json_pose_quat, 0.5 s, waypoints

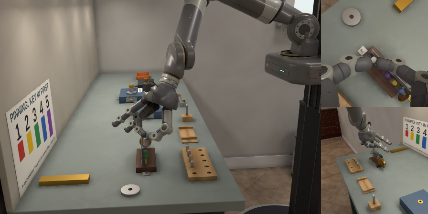R 710 300 107, 46 30 -84, 62 -78 7, 5, tips 0 -16 158, 30 114 166, 0 12 160, -30 111 168. Base. Camera 791 1256 504, -13 -95 -30, -99 14 -3
{"arm": {"position": [0.710, 0.300, 0.107], "rotation": [0.063, -0.901, -0.325, -0.279], "gripper": 0.005, "thumb": [0.000, -0.016, 0.158], "index": [0.030, 0.114, 0.166], "middle": [0.000, 0.012, 0.160], "ring": [-0.030, 0.111, 0.168]}, "base": [0.000, 0.000, 0.000]}

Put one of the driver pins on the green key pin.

{"arm": {"position": [0.710, 0.299, 0.094], "rotation": [0.063, -0.902, -0.324, -0.279], "gripper": 0.000, "thumb": [0.000, -0.013, 0.156], "middle": [0.000, 0.008, 0.158], "ring": [-0.030, 0.110, 0.168]}}
